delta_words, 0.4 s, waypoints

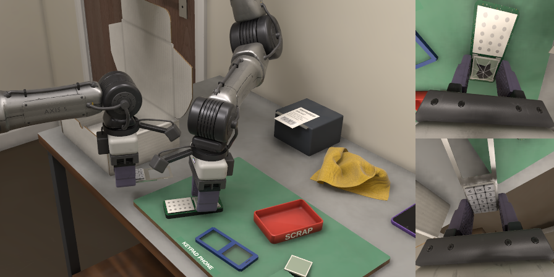R -167 619 930, -2 100 -1, 22 0 -98, 43. L -7 648 888, -9 100 -2, -22 0 98, 43. Base. Camera 680, 0 50 87, 100 0 0

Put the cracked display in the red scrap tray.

R right 0 close 10 L up 2 close 9 B500500500
